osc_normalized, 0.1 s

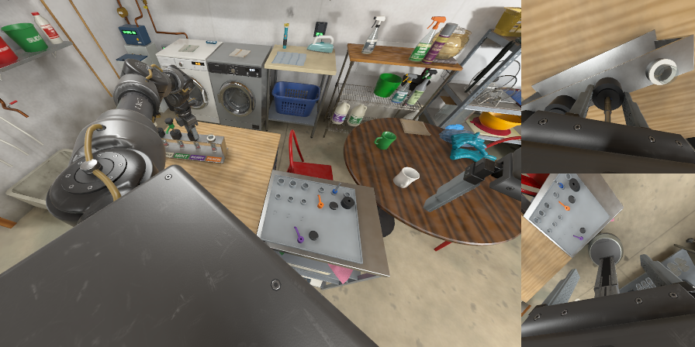R 367 -123 1359, 0 0 -100, 0 -100 0, 110. L 397 777 999, 0 0 -100, -3 -100 0, 50. Base. Head 42 53. Camera 106 49 1591, 45 40 -80, 66 -75 0

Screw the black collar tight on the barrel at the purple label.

[0.000, 0.000, 0.000, 0.000, 0.000, 0.000, -1.00, 0.000, 0.000, 0.000, -0.001, 0.000, -0.060, 0.16, 0.000, 0.000, 0.000, 0.000, 0.000]
